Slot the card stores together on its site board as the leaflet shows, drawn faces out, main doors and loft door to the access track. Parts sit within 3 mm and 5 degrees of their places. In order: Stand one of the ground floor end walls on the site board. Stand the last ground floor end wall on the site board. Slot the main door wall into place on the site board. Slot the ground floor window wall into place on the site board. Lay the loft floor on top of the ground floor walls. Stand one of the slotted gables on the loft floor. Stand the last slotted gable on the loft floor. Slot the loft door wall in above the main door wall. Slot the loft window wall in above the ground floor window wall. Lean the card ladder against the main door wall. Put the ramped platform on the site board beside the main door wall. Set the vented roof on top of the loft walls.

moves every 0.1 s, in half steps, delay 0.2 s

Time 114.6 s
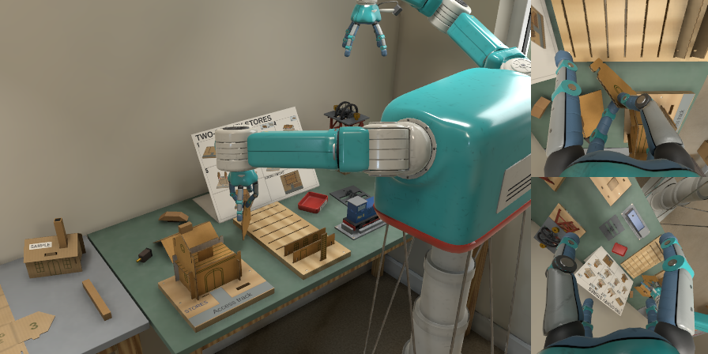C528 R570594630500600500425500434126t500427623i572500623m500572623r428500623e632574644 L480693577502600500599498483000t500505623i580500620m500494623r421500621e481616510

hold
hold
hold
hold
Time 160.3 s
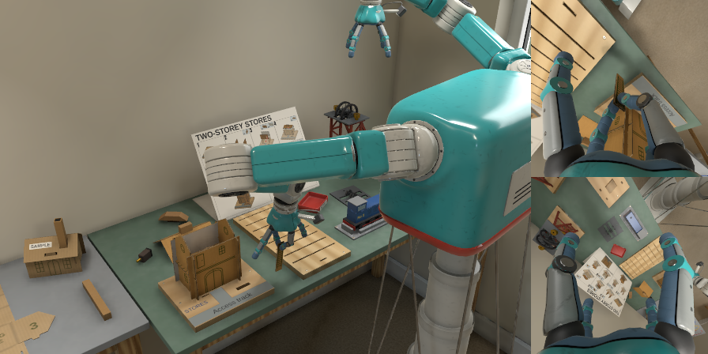C528 R571594629500600500425500434126t500427623i572500623m500572623r428500623e635574641 L501698531490599513557517419000t500506622i579500620m500494623r418500620e480608468

L400498433511500510500i499500500
L399498431511500510500
L405500438510500508500
L419504451510500506500
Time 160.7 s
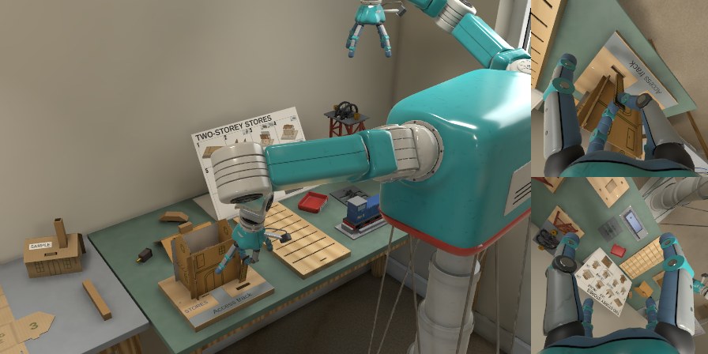C528 R571594629500600500425500434126t500427623i572500623m500572623r428500623e635574641 L478698517483596522555527421000t500506623i576500622m500494623r420500620e487599450

L441508474507500504500
L468514496
L486514510
L494508510
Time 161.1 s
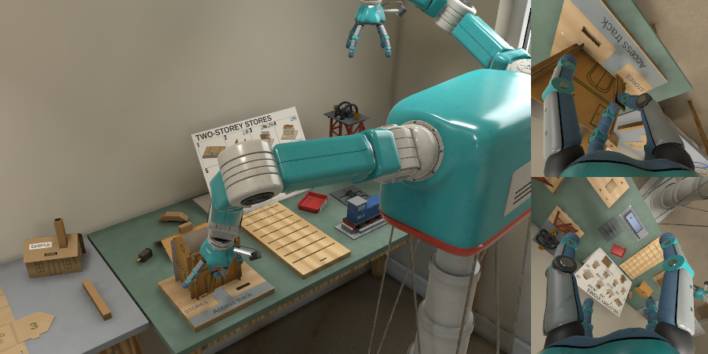C528 R571594629500600500425500434126t500427623i572500623m500572623r428500623e635574641 L461699506479594528554535423000t500506623i575500622m500494623r420500620e490597444

hold
hold
hold
L501500502501500502500
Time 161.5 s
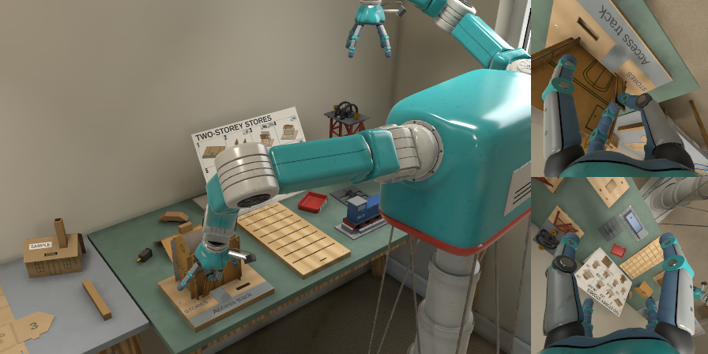C528 R571594629500600500425500434126t500427623i572500623m500572623r428500623e635574641 L459701508479594528553535423000t500506623i575500622m500494623r420500620e488599446

L499504504
L500506506502500501500
L500506506e496502507
L499506504e494504510
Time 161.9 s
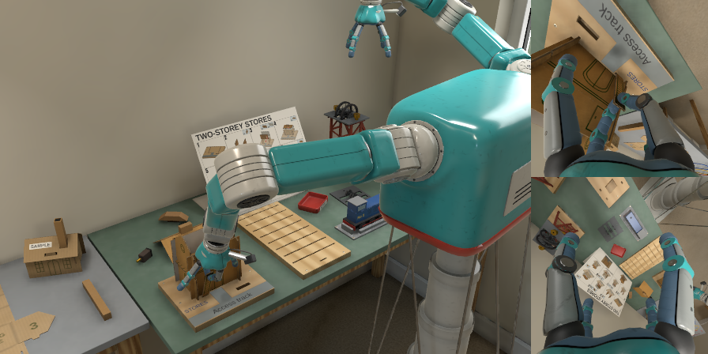C528 R571594629500600500425500434126t500427623i572500623m500572623r428500623e635574641 L459702509478593528553536423000t500506623i575500622m500494623r420500620e488599447

L497504505e496504507
L497504503e496504507
L499502504498500499500
L499504504
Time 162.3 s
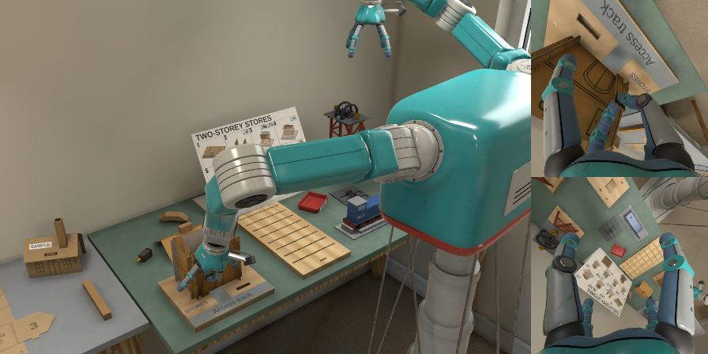C528 R571594629500600500425500434126t500427623i572500623m500572623r428500623e635574641 L458704510478593529553537423000t500506623i575500622m500494623r420500620e487600448

L499504502498500499500
L498504501
hold
hold
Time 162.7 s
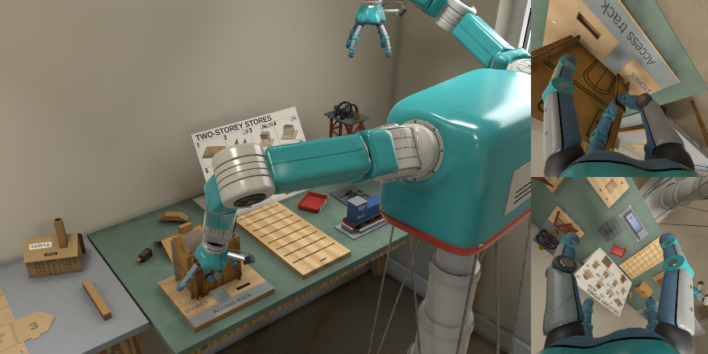C528 R571594629500600500425500434126t500427623i572500623m500572623r428500623e635574641 L458704511479594528553535423000t500505623i575500622m500494622r420500620e486601449

L504500493502500501500
L507498488
L508496490502498501500
L505494495
hold
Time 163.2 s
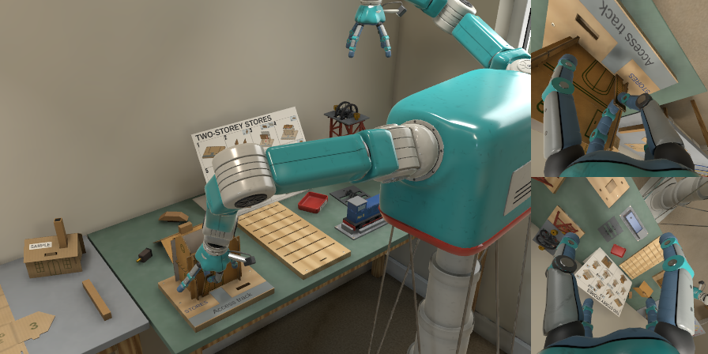C528 R571594629500600500425500434126t500427623i572500623m500572623r428500623e635574641 L458704510478593529553536423000t500506623i575500622m500494622r420500620e487600448

L501496498
Lt500491495m500511494
hold
hold
